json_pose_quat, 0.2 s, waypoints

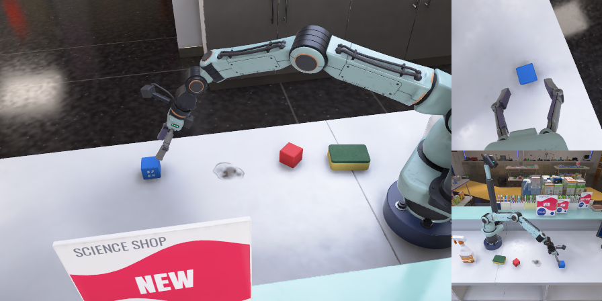R 571 226 91, 38 35 -86, 67 -75 -1, 64. Camera -35 697 721, 49 -57 -66, -79 -61 -5
{"arm": {"position": [0.571, 0.226, 0.091], "rotation": [0.099, -0.901, -0.342, -0.247], "gripper": 0.064}}

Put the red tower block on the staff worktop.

{"arm": {"position": [0.524, 0.188, 0.105], "rotation": [0.089, -0.928, -0.285, -0.222], "gripper": 0.074}}
